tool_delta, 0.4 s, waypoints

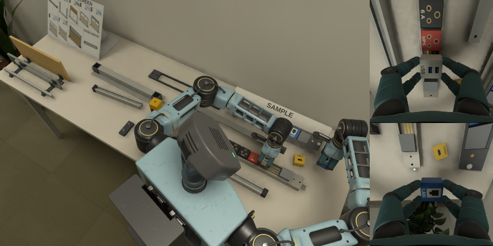R 509 1021 482, 0 100 0, 55 0 84, 37, tips 19 -25 130, 19 28 130, -19 27 131, -19 -26 130. L 308 1096 529, 0 100 0, 54 1 84, 37, tips 19 26 130, 19 -27 131, -19 -27 131, -19 26 130. Base. Camera 1902, -3 84 54, 100 3 0

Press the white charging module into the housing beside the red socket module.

R500500500500500500485t500532486i501449466m501449465r501548468 L500499504500500500485t500467485i500551467m500551465r500451468
